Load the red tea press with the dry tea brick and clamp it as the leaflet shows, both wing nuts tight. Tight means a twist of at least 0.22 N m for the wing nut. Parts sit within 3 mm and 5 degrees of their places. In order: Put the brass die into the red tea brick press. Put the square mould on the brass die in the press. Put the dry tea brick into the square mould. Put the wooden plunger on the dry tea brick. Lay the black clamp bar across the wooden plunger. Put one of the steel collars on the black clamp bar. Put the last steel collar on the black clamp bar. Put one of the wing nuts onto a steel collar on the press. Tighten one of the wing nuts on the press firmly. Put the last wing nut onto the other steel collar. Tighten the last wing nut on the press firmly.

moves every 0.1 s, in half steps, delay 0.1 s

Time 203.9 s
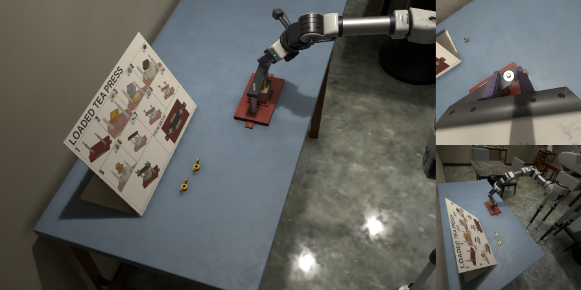C552 R523751536451576541564500576036e640704496

R499488502
R497476501500498500500
R486460497500494500500
R472452495500488500500
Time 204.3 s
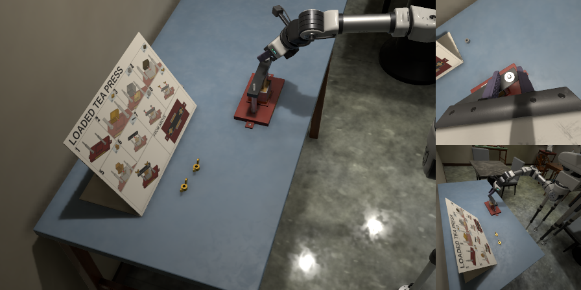C552 R521746536450576540563500578036e640702496

R445454491498480499500
R425464487498472499500
R427474487500472500500
R444480490502476501500
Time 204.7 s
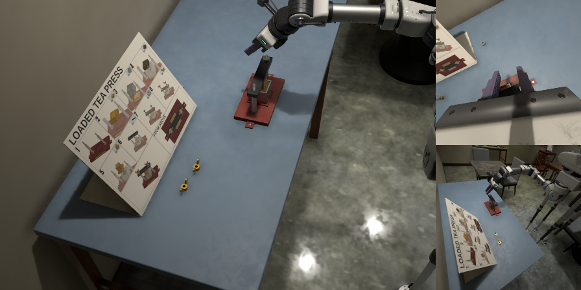C552 R510739534445577532551501586036e632701497

R464486494502484501500
R476492495500490500500
R487494499
R492496499499498502500
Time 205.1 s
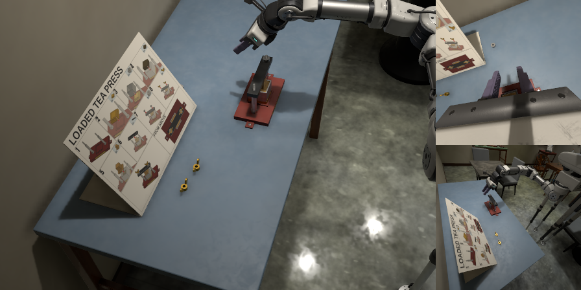C552 R503736533442577526541500591036e625702499

hold
hold
hold
B504500500
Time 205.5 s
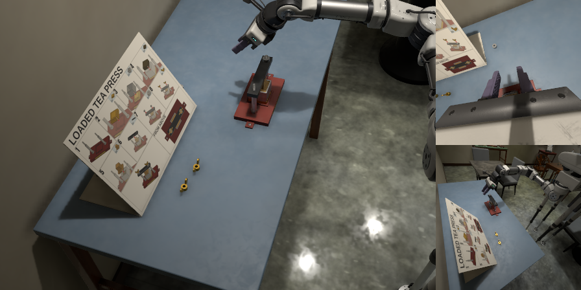C552 R502736533441577526541501591036e624703499

B517500500
B533500500
B544500500
B543500500
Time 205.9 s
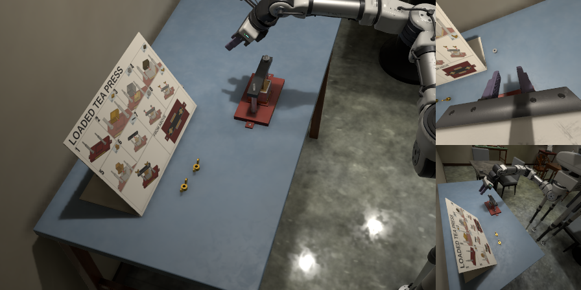C552 R492736538441576526541501591036e615703504

B533500500
B516500500
hold
R503496497
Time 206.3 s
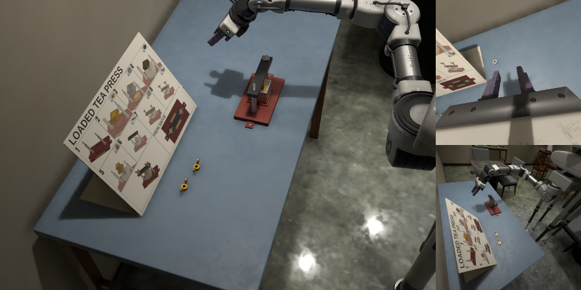C552 R484736543441577526541501591036e607703509

hold
hold
hold
hold
